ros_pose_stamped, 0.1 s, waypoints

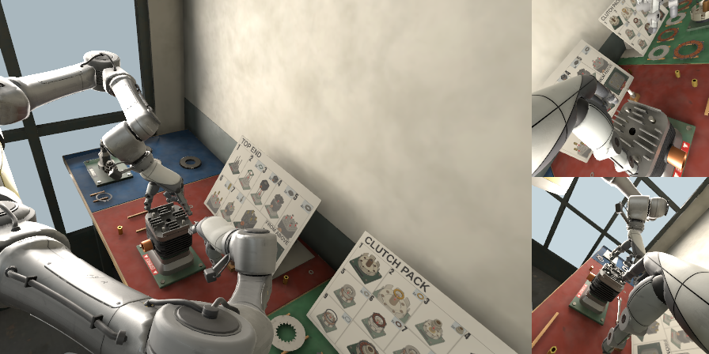R 450 -214 1096, 0 34 -94, 0 94 34, 74, tips 9 -10 133, 16 112 134, 7 47 81, -11 43 71. L 459 9 1053, 1 -1 -100, -81 59 -1, 72, tips 9 10 133, 17 -111 135, 7 -47 80, -10 -43 71. Base. Camera 155 -748 1757, 53 62 -58, 80 -59 11
right_pose: {position: {x: 0.4496, y: -0.2135, z: 1.0961}, orientation: {x: 0.001, y: -0.985, z: -0.174, w: 0.001}}
right_gripper: {position: 0.0736}
right_thumb: {thumb_x: 0.0087, thumb_y: -0.0104, thumb_z: 0.1329}
right_index: {index_x: 0.0165, index_y: 0.1116, index_z: 0.1345}
right_middle: {middle_x: 0.0069, middle_y: 0.0472, middle_z: 0.0805}
right_ring: {ring_x: -0.0106, ring_y: 0.0432, ring_z: 0.0710}
left_pose: {position: {x: 0.4593, y: 0.0091, z: 1.0535}, orientation: {x: -0.452, y: 0.892, z: -0.005, w: 0.002}}
left_gripper: {position: 0.0721}
left_thumb: {thumb_x: 0.0088, thumb_y: 0.0095, thumb_z: 0.1330}
left_index: {index_x: 0.0168, index_y: -0.1107, index_z: 0.1348}
left_middle: {middle_x: 0.0065, middle_y: -0.0468, middle_z: 0.0798}
left_ring: {ring_x: -0.0105, ring_y: -0.0434, ring_z: 0.0710}
base: {forward: 0.0000, left: 0.0000, turn_left: 0.000}

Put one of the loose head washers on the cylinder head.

right_pose: {position: {x: 0.4496, y: -0.2137, z: 1.0961}, orientation: {x: 0.006, y: -0.985, z: -0.173, w: 0.004}}
right_gripper: {position: 0.0732}
right_thumb: {thumb_x: 0.0091, thumb_y: -0.0106, thumb_z: 0.1333}
right_index: {index_x: 0.0165, index_y: 0.1118, index_z: 0.1345}
right_middle: {middle_x: 0.0062, middle_y: 0.0471, middle_z: 0.0807}
right_ring: {ring_x: -0.0106, ring_y: 0.0433, ring_z: 0.0708}
left_pose: {position: {x: 0.4602, y: 0.0121, z: 1.0537}, orientation: {x: -0.455, y: 0.890, z: -0.001, w: 0.003}}
left_gripper: {position: 0.0694}
left_thumb: {thumb_x: 0.0098, thumb_y: 0.0055, thumb_z: 0.1340}
left_index: {index_x: 0.0168, index_y: -0.1087, index_z: 0.1358}
left_middle: {middle_x: 0.0066, middle_y: -0.0470, middle_z: 0.0795}
left_ring: {ring_x: -0.0105, ring_y: -0.0440, ring_z: 0.0706}
base: {forward: -0.0005, left: -0.0007, turn_left: -0.001}
